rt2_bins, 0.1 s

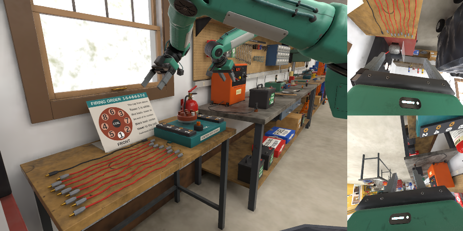R 614 -55 364, 5 -72 -70, 100 9 -2, 44. L 648 428 370, 4 69 -72, -100 5 -1, 110. Base. Camera 15 864 446, 73 -63 -26, -66 -75 -3

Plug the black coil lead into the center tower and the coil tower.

0 129 128 128 128 128 128 152 128 128 128 128 128 128 0 128 128 128
